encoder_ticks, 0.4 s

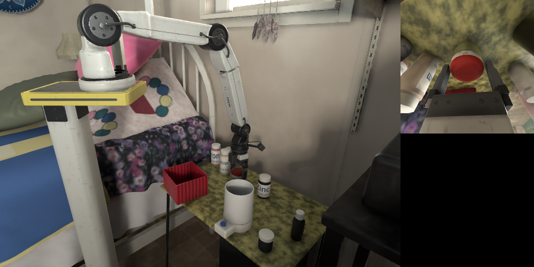R joints -34 90 73 0 17 4, 477 248 621, 0 0 -100, 50 -86 0, 68. Camera 392 -609 1138, -7 92 -38, 100 7 -2
1660,3075,2877,2051,2241,2090,68

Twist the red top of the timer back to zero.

1660,3075,2877,2051,2241,2090,51
